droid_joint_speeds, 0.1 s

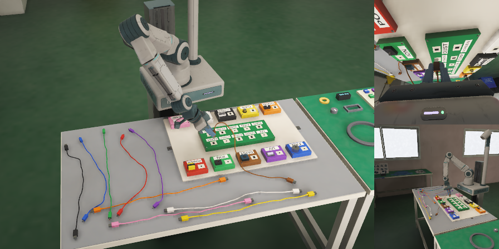R joints 54 49 43 135 22 15 -123, 413 40 99, 9 60 -79, -99 15 0, 15. Torso joints 593. Base. Camera 1670 -578 1241, -73 29 -62, 37 93 0

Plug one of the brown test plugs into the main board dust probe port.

[-0.04, 0.16, -0.07, -0.05, -0.05, -0.08, -0.03, 1.00, 0.000, 0.000, 0.000, 0.00]
